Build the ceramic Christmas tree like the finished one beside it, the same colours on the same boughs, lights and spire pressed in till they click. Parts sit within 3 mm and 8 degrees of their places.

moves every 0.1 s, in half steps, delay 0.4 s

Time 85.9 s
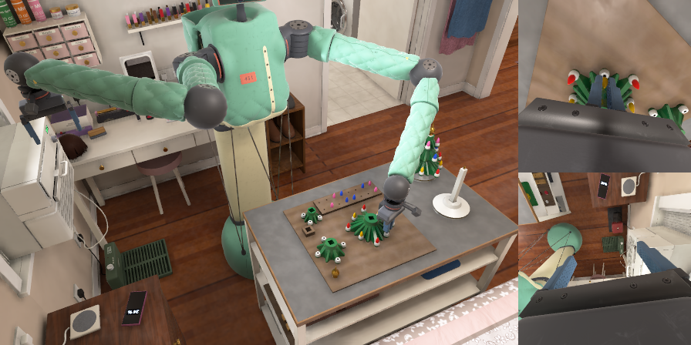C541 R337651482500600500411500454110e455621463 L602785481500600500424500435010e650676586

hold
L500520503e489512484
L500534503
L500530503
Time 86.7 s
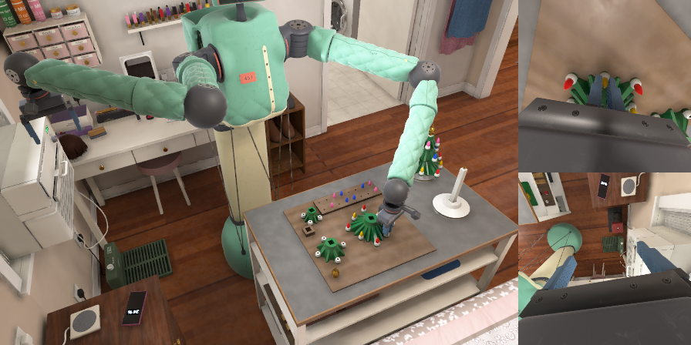C541 R337651483500600500411500454110e456621463 L602788481500600500424500435011e649677585

hold
L496494505499500502500
L496488505
L496476505
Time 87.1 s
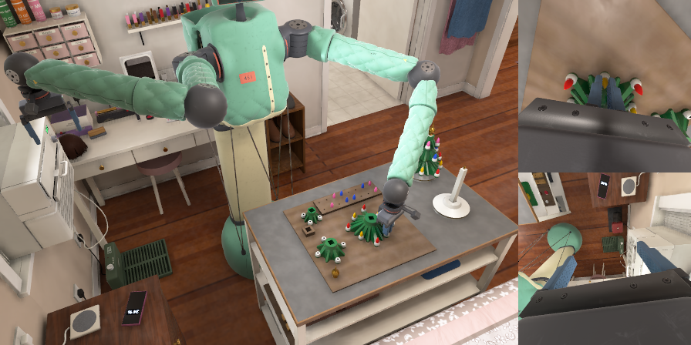C541 R337651482500600500411500454110e456621463 L602788481500600500424500435011e649677585

L498464503498500499500
L495464506492496491500
L492472511485492484540e501484496
L486478515479490477540e501482496
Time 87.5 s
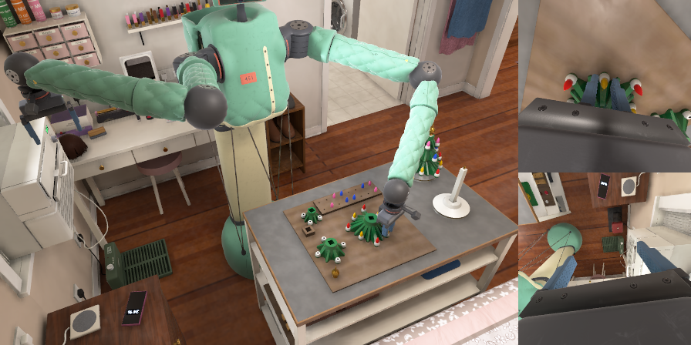C541 R337651482500600500411500454110e455621463 L602788481500600500424500435024e650677586

L486480515476488472540
L485484516474488471536
L485484516474488471500
L484486518476488472500
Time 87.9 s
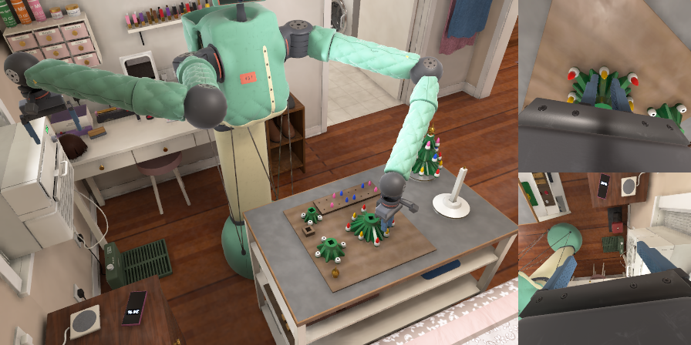C541 R337651482500600500411500454110e455621463 L601782482505600495425500433024e651674587

L484486515476488472500
L482486517475488474500e485516476
L484486518473488473500
L486484519474488471500
